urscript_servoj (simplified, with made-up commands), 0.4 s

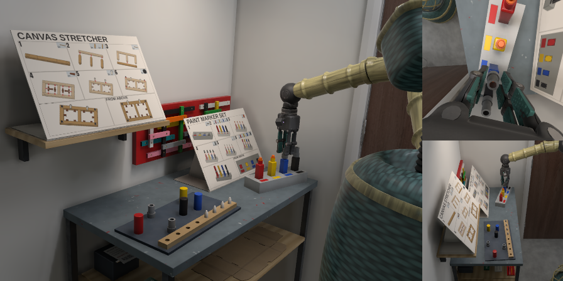R joints 148 42 10 85 -45 -69 -75, 761 -557 947, -1 0 -100, 98 -18 -1, 30. Torso joints 467. Base. Camera -167 715 1368, 71 -65 -25, -66 -75 5
servoj([2.5884, 0.7320, 0.1740, 1.4841, -0.7775, -1.2102, -1.3141])
rq_move(187)
set_torso([0.467])
set_base([0.000, 0.000, 0.0000])

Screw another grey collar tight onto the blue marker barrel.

servoj([2.5494, 0.8360, 0.3307, 1.4845, -0.9228, -1.2998, -2.1095])
set_base([0.000, 0.000, -0.0003])
